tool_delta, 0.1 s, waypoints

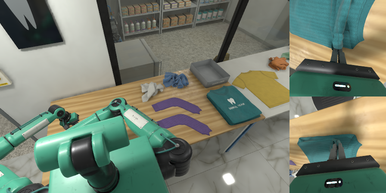R -413 917 344, 28 96 9, -91 29 -30, 6. L -484 915 556, 28 96 9, -91 29 -30, 4. Base. Camera 990, -2 74 67, 100 2 0

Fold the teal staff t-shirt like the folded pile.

R500522528502500500494 L500523529502500500496 B500500500
